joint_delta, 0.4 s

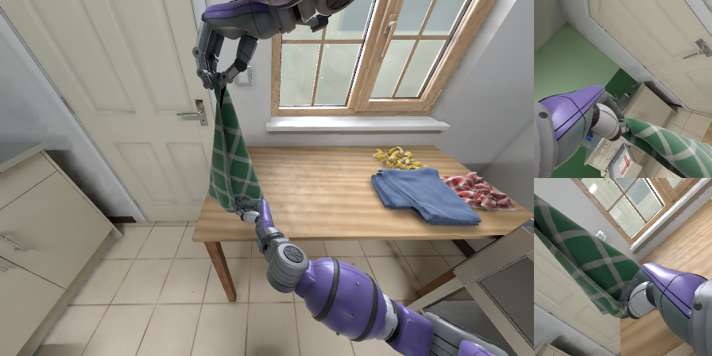R joints 44 24 -62 113 -32 -45 147, 486 90 985, 43 88 -21, 90 -43 1, 0, tips 9 50 120, 18 53 125, 4 57 126, -13 49 122. L joints 158 -9 -132 65 103 -116 103, 510 91 1297, -8 45 -89, -39 -84 -39, 0, tips 19 -47 121, 16 -56 125, 4 -50 123, -12 -49 122. Torso joints 475. Base. Head 0 40. Camera 149 0 1374, 77 0 -64, 0 -100 0

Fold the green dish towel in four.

R524561487557569477444500t509516492i501483493m501490496r500500500 L522537517581495521537500t499481490i504518492m500503498r500500500 B500500500 E500500
